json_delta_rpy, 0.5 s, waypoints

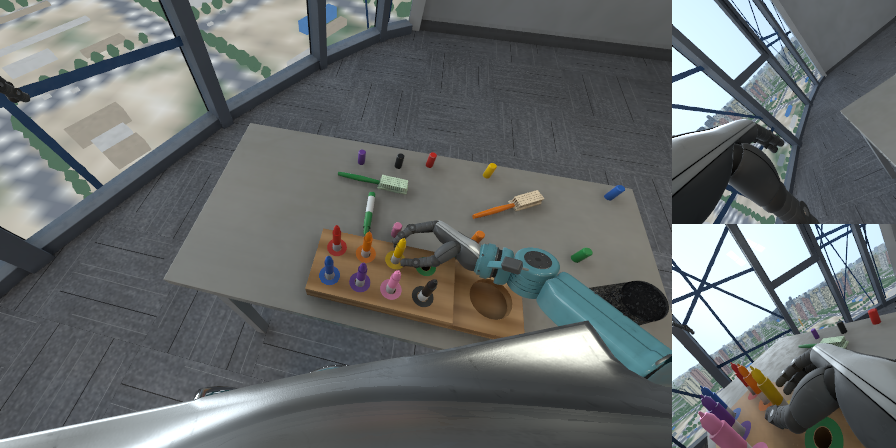R 353 -189 77, -3 96 -28, 100 3 -3, 29, tips 15 25 124, 21 69 126, 4 68 125. L 560 410 308, 14 -3 -99, -98 17 -14, 96, tips 15 12 123, 21 -106 124, 4 -106 125. Base. Head -10 60. Camera 128 -12 615, 50 -9 -86, -18 -98 0

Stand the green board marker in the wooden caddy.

{"right": {"position": {"x": 5.0, "y": -25.3, "z": 41.5}, "rotation": {"roll": -14.4, "pitch": -8.8, "yaw": 11.1}, "grip": 0.36, "thumb": {"thumb_x": 1.0, "thumb_y": -3.3, "thumb_z": 0.0}, "index": {"index_x": 0.0, "index_y": 2.1, "index_z": -0.2}, "middle": {"middle_x": 0.0, "middle_y": 2.4, "middle_z": 0.0}}, "left": {"position": {"x": -0.3, "y": 0.2, "z": -0.1}}, "base": {"forward": 0.1, "left": 0.0, "turn_left": 0.0}}
